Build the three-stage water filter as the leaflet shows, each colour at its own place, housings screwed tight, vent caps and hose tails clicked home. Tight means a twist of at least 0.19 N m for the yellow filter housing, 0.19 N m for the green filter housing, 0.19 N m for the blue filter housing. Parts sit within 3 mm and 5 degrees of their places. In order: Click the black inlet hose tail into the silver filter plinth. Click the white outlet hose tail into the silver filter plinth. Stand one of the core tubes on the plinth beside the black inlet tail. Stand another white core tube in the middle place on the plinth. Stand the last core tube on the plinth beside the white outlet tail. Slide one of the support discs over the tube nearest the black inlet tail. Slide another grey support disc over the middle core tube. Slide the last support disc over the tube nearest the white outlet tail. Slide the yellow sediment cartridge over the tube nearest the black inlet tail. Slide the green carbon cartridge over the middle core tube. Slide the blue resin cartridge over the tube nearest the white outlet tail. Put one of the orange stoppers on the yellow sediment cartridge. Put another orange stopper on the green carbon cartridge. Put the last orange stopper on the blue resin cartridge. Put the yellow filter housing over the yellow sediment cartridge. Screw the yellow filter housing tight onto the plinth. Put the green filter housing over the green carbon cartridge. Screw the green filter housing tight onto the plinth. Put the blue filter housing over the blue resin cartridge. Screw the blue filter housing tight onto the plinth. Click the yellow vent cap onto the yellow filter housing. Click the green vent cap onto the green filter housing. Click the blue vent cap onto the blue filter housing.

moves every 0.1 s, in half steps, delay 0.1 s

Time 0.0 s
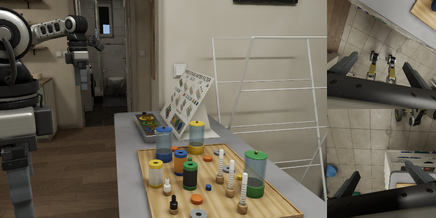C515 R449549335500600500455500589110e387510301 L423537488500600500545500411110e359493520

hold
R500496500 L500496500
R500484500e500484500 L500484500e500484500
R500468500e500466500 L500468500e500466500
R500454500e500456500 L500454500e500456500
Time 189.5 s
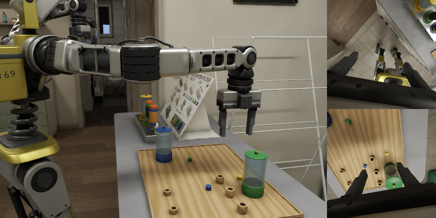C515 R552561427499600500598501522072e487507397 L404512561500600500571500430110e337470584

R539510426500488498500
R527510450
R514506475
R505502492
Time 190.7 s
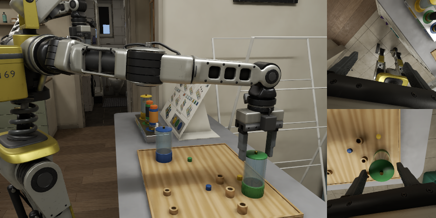C515 R560572412500600500596500529072e489509400 L404512561500600500571500430110e337470584

R500524500
R500512500
hold
hold
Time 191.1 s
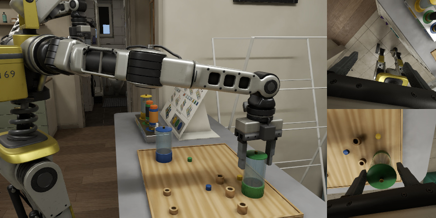C515 R560577412500600500596500529072e490511401 L404512561500600500571500430110e337470584

R500500502500500500477
hold
R500500500
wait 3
R500470500
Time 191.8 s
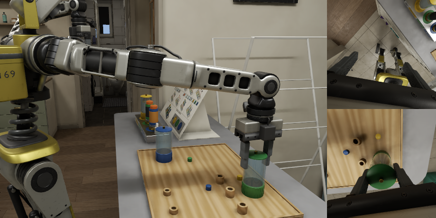C515 R560577412500600500596500529057e490511401 L404512561500600500571500430110e337470584

R498442504500498500500
R489438519500488500500
R479448537500478500500
R470460552500470500500
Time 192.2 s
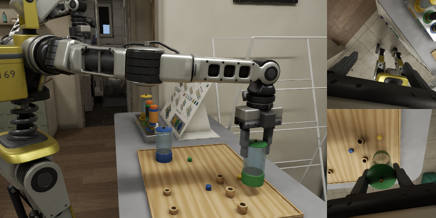C515 R559568414500600500594500533057e488509399 L404512561500600500571500430110e337470584

R466472562500464500500
R463480566500462500500
R465482566500462502500
R464484564500462502500
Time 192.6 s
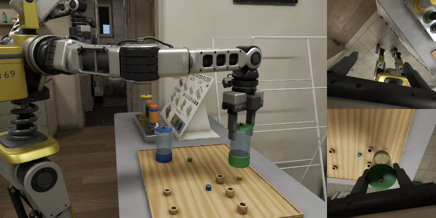C515 R552561427501600500583500556057e486507396 L404512561500600500571500430110e337470584

R463484566502462500500
R463484566502464500500
R465484566500464502500
R466484564500462502500
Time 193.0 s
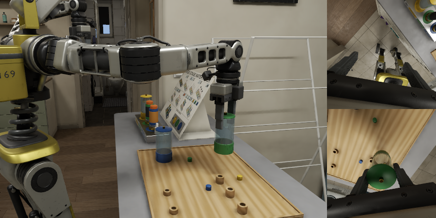C515 R544557441500600500564500577057e487507396 L404512561500600500571500430110e337470584

R465484566500462500500
R463484566500462500500
R463484566500462500500
R466482564502462500500
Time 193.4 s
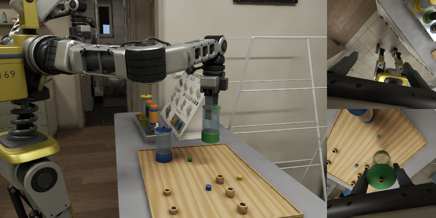C515 R537554453500600499543500590057e490508401 L404512561500600500571500430110e337470584

R466482564502462500500
R463484566500464502500e522498534
R463484566500464502500
R465484566500462500500
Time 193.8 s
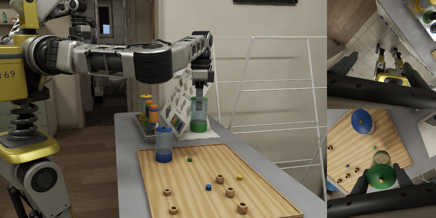C515 R528550469500600500512500599057e493508407 L404512561500600500571500430110e337470584

R465484566500462500500
R464484564500462500500
R463484566500462500500
R465484566500462500500
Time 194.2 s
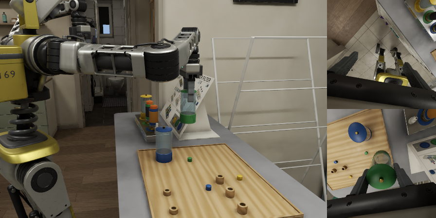C515 R520547483500600500483500598057e498509417 L404512561500600500571500430110e337470584

R465484566502464500500
R464484564502464500500
R464482564500462500500e512484559
R465482566500462500500e510476561
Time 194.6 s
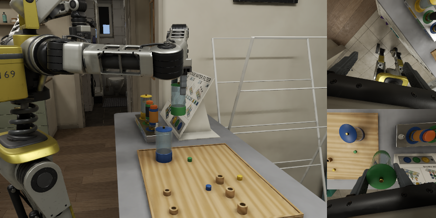C515 R513544496500600500459500591057e501509429 L404512561500600500571500430110e337470584

R465484566500462500500e506472559 Le500496500
R464486564500462500500e502470560
R464484564500464500500e500480562
R465484566502464500500e496478560
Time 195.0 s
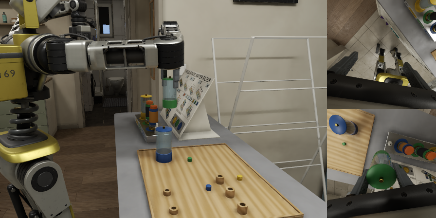C515 R504540512500600499432501573057e502503442 L404512561500600500571500430110e337470584

R463488566502462500500e492470562
R464492564500462500500e490480561
R465496566500462500500e488492563
R465500566500462500500e483494567
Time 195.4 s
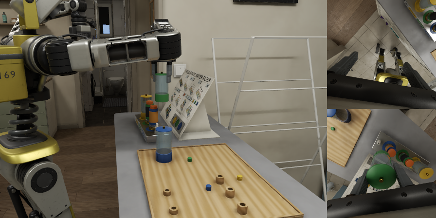C515 R496537526500600500414500551057e501498456 L404512561500600500571500430110e337470584

R463500566500464500500
R461500570502470500500
R461504570502476500500
R466512560500486500500
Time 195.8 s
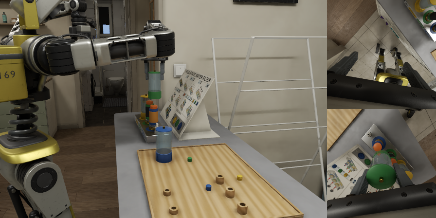C515 R488537541500600500404500526057e496497471 L404512561500600500571500430110e337470584

R475518544
R488512523
hold
hold
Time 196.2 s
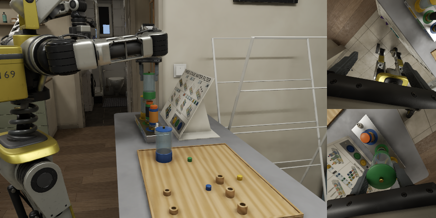C515 R482540551500600500402500520057e491498480 L404512561500600500571500430110e337470584

hold
R498520500
R498540500
R500556500
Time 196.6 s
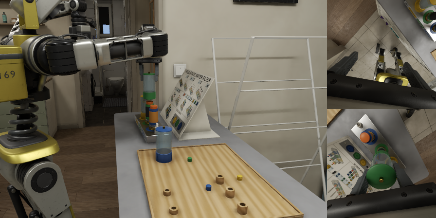C515 R482540551500600500402500520057e492498480 L404512561500600500571500430110e337470584

R500562500
R500566500
R500566500
R500564500
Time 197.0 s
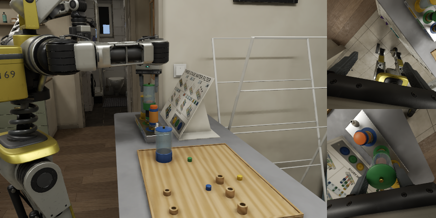C515 R482555551500600500402500520057e492505479 L404512561500600500571500430110e337470584

R500558500
R500542500
R500526500
R500512500
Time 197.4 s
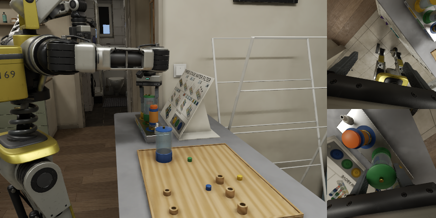C515 R482567551500600500402500520057e492511479 L404512561500600500571500430110e337470584

hold
hold
hold
R498502500500548500500
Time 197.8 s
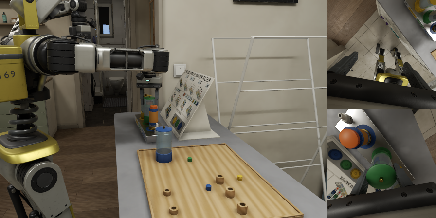C515 R482568551500600500402500521056e492512479 L404512561500600500571500430110e337470584

R498502500500594500500
R498504500500612500500
R498504500500614500500
R498504500500616500500
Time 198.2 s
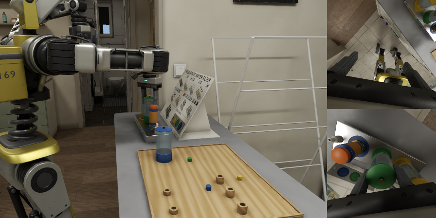C515 R482568551500600500427500569056e492512479 L404512561500600500571500430110e337470584

R498504500500616500500
R498504500500614500500
R498504502500614500500
R498504502500616500500
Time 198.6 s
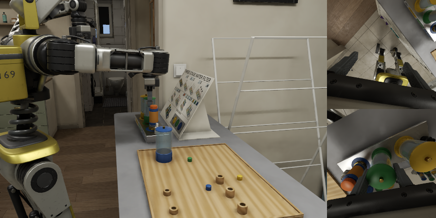C515 R482568550500600500505500600056e492513479 L404512561500600500571500430110e337470584

R498504502500616500500
R498504502500614500500
R498504502500614498500
R498504502500616498500
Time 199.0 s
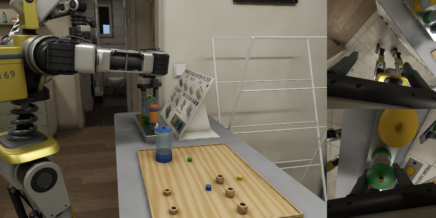C515 R482568550499600500578500562056e492514479 L404512561500600500571500430110e337470584

R500504502500616498500
R500504504500614498500
R500504504500614498500
R500504502500616498500
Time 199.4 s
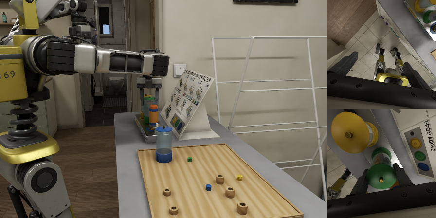C515 R482569550499600500598501481056e492515479 L404512561500600500571500430110e337470584

R500504502500616498500
R500504502500616498500
R500502502500616500500
R500502502500614500500
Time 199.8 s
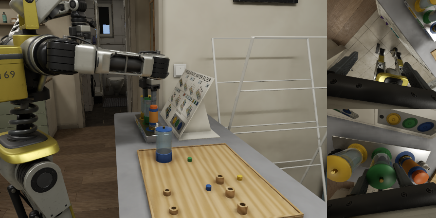C515 R482569550500600501550501413056e492517479 L404512561500600500571500430110e337470584

R500502502500614500500
R502502502500616500500
R502502502500616500500
R500502500500616500500
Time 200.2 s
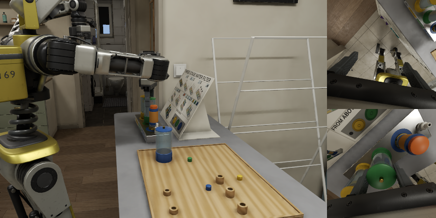C515 R482569551500600500467500405056e492518479 L404512561500600500571500430110e337470584

R500502500500608500500
R500502500500568500500
hold
R500502500500504500500
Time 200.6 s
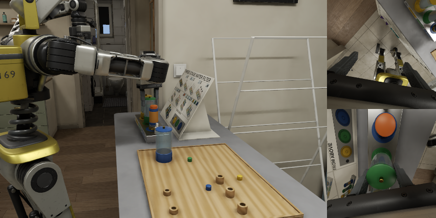C515 R482569551500600500414500450056e491520479 L404512561500600500571500430110e337470584

hold
R500502500500502500512
hold
R500500500500492500500
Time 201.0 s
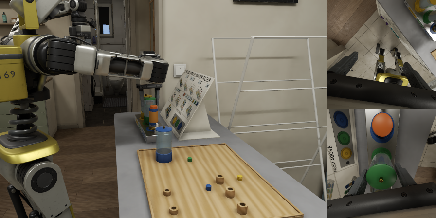C515 R482569551500600500412500452068e491520479 L404512561500600500571500430110e337470584

R500498500500452500500
R500498500500412500500
R500498500500392500500
R500498500500388500500
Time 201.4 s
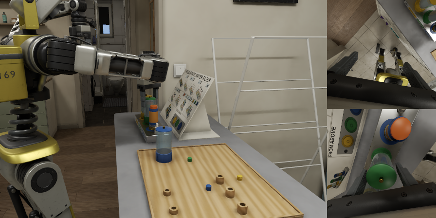C515 R482569551500600500442500419068e491519479 L404512561500600500571500430110e337470584

R500500500500388500500
R500500500500388500500
R502500500500388500500
R502500500500388500500
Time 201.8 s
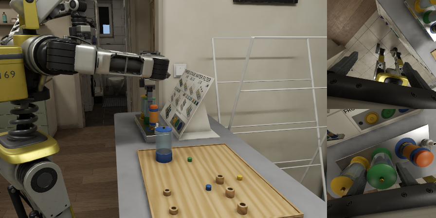C515 R482569551500600500522500402068e492517479 L404512561500600500571500430110e337470584

R500500500500388500500
R500500500500388500500
R500500500500388500500
R500500500500388500500
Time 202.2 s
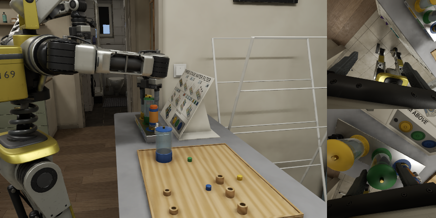C515 R482569551500600500588500452068e492516479 L404512561500600500571500430110e337470584

R500500500500388500500
R500500500500388500500
R500500500498388500500
R500500500498388500500
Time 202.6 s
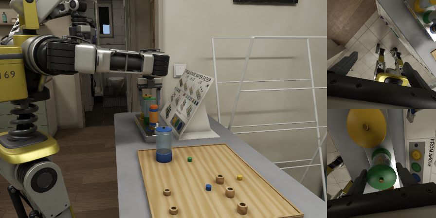C515 R482569551500600500594500533068e492515479 L404512561500600500571500430110e337470584

R498500500500388500500
R500500500500388500500
R500500500500388500500
R500500502500388502500
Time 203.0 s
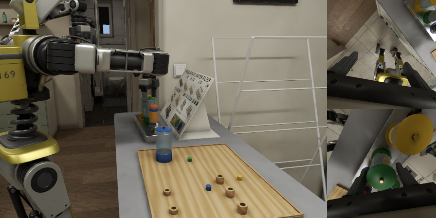C515 R482569551500600500538500592068e492514479 L404512561500600500571500430110e337470584

R500500500500388500500
R500500500500388500500
R500500500498386500500
R500500500498388500500
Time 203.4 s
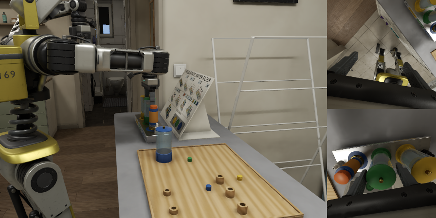C515 R482569551500600500456500590068e492513479 L404512561500600500571500430110e337470584

R500500500500388500500
R500500500500392500500
R500500500500414500500
R500500500500440500482
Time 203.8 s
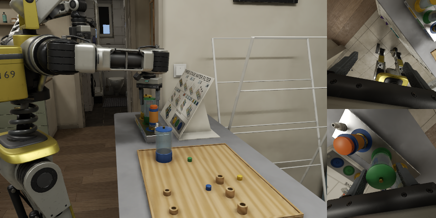C515 R482569551500600500405500530068e492512479 L404512561500600500571500430110e337470584

R500500500500468500500
hold
hold
R500500500500508500500
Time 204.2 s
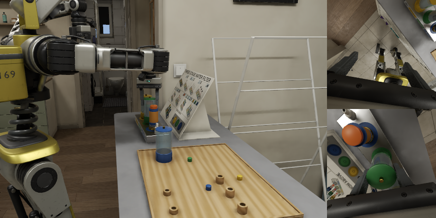C515 R482569551500600500401500510057e492512479 L404512561500600500571500430110e337470584

R500500500500548500500
R500500500500592500500
R498500500500612500500
R498500500500616500500
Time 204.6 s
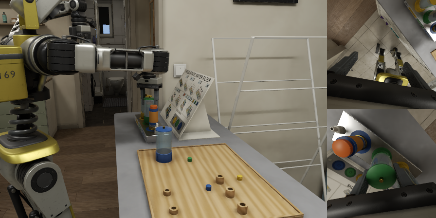C515 R482569551500600500415500553057e492512479 L404512561500600500571500430110e337470584

R498500500500618500500
R498500500500618500500
R498500502500616500500
R498500502500616500500
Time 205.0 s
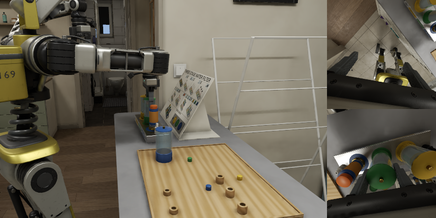C515 R482569550500600500487500599057e492513479 L404512561500600500571500430110e337470584

R498500502500616500500
R498500502500616498500
R498500502500618498500
R498500502502618498500
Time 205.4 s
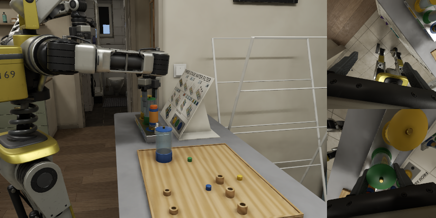C515 R482569550500600500559501580057e492514479 L404512561500600500571500430110e337470584

R498500504502616498500
R500500504502616498500
R500500504502616498500
R500500504500616498500
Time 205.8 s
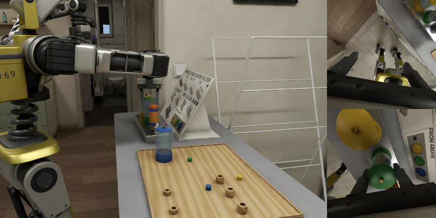C515 R482569550499600500600501495057e492515479 L404512561500600500571500430110e337470584

R500500504500616498500
R500500502500618498500
R500500502500618498500
R500500502500616498500
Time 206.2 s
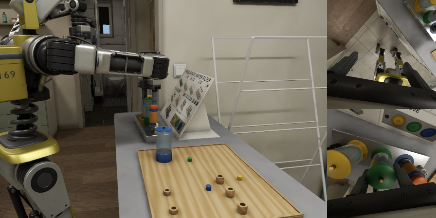C515 R482569550499600500560501420057e492517479 L404512561500600500571500430110e337470584

R502500502500616498500
R502500502500616498500
R502500502500618498500
R500500502500618500500
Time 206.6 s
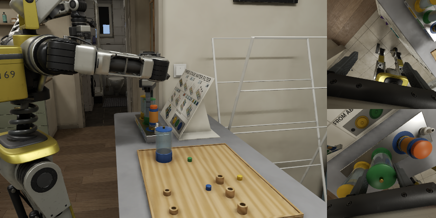C515 R482569551500600500477500403057e492518479 L404512561500600500571500430110e337470584

R500500502500616500500
R500500500500608500500
R500500500500568500500
R500500500500526500500
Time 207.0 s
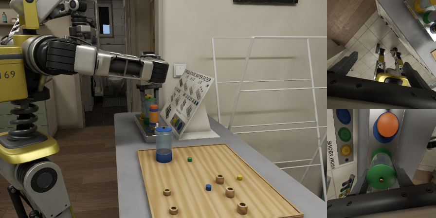C515 R482570551500600500414500449057e491520479 L404512561500600500571500430110e337470584

hold
hold
R500500500500500500511
hold
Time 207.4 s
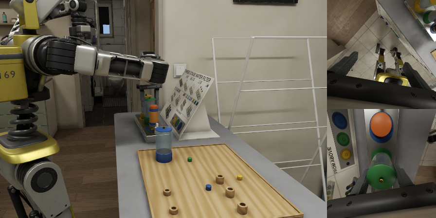C515 R482570551500600500411500454057e491520479 L404512561500600500571500430110e337470584

hold
hold
R500500500500492500500
R500500500500452500500
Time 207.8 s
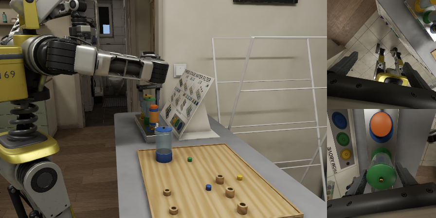C515 R482570551500600500412500453068e491520479 L404512561500600500571500430110e337470584

R500500500498410500500
R500500500498392500500
R500500500500388500500
R500500500500386500500
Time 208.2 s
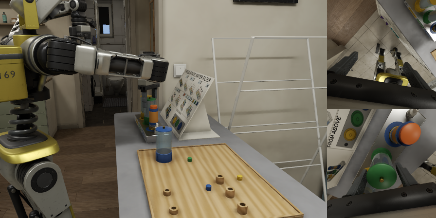C515 R482570551500600500458500409068e491519479 L404512561500600500571500430110e337470584

R500500500500386500500
R500500500500388500500
R500500500500388500500
R500500500500388500500
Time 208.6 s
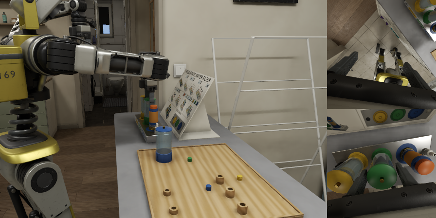C515 R482570551500600500541500409068e492517479 L404512561500600500571500430110e337470584

R502500500500388500500
R500500500500386502500
R500500500498386502500
R500500500500388500500
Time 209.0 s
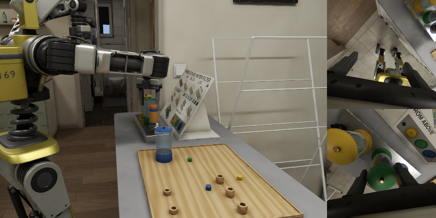C515 R482570551499600500596501470068e492516479 L404512561500600500571500430110e337470584

R500498500500388500500
R500498500500388500500
R500500500500388500500
R500502500500386500500
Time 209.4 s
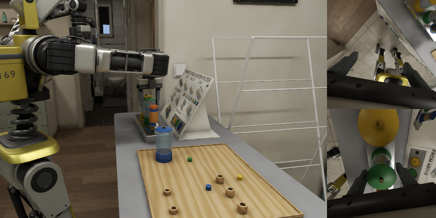C515 R482569551500600500586500552068e492515479 L404512561500600500571500430110e337470584

R500500500500386500500
R500500500500388500500
R500500500500388500500
R500500500498388500500
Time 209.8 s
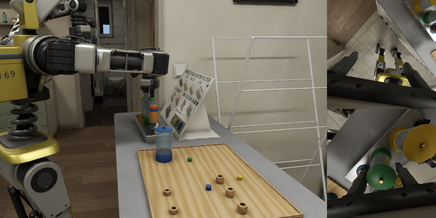C515 R482570551500600500518500598068e492514479 L404512561500600500571500430110e337470584

R500500500498388500500
R500500500500386502500
R500500500500386502500
R500500500500388500500
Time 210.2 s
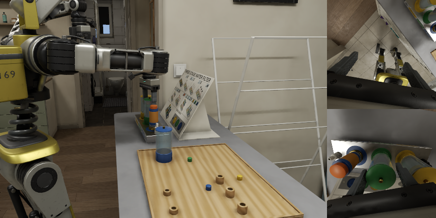C515 R482570551500600500438500578068e492513479 L404512561500600500571500430110e337470584

R500500500500392500500
R500500500500412500500
R500500500500440500483
R500500500500468500500
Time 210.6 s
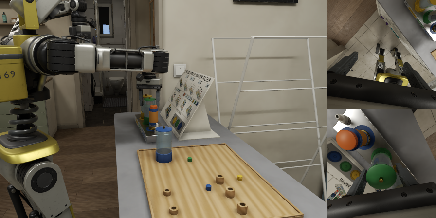C515 R482570551500600500402500518068e492512479 L404512561500600500571500430110e337470584

hold
hold
R500500500500508500493
R500500500500550500504
